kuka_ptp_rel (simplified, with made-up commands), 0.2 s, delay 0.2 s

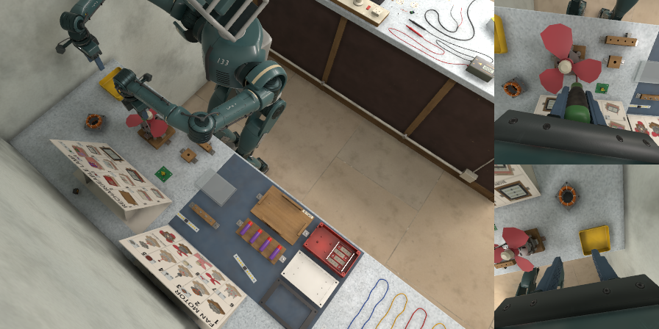R joints 131 53 -119 90 -66 95 22, 471 -323 295, 1 0 -100, 18 -98 0, 56. L joints 102 6 -84 79 100 -99 -103, 450 -41 247, 0 0 -100, -5 100 0, 29. Torso joints 366. Base. Camera 599 780 1422, -25 -31 -92, -77 64 0

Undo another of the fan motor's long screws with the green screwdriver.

R: PTP_REL {A1 0.02, A2 -0.03, A3 0.01, A4 0.03, A5 0.01, A6 0.00, A7 0.05}
L: PTP_REL {A1 0.68, A2 -0.24, A3 -0.89, A4 -0.18, A5 0.47, A6 0.44, A7 25.42}
L: GRIP(1.0)
